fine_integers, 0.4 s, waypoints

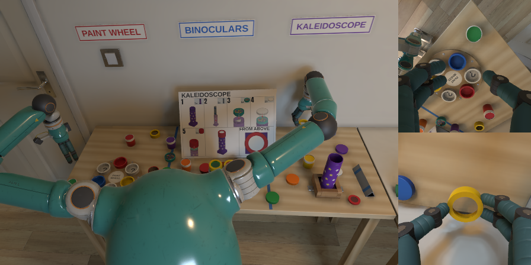R 508 -639 84, 6 -3 -100, 2 100 -3, 41, tips 0 -29 145, 12 29 147, -12 28 146. L 390 360 205, -1 0 -100, 88 48 0, 50, tips 0 34 145, 12 -33 146, -12 -33 147. Base. Camera -467 -78 984, 74 -6 -67, -14 -99 -7
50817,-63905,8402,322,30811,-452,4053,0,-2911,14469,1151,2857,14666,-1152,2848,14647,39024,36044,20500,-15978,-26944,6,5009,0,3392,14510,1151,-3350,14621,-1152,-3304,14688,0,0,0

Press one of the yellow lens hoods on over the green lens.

39966,-56111,11569,5041,30485,-512,2609,0,620,12848,1152,20,13592,-1151,107,13662,38979,36025,20528,-15980,-26947,2,5084,0,3344,14536,1152,-3334,14615,-1151,-3338,14693,-15,1,-1
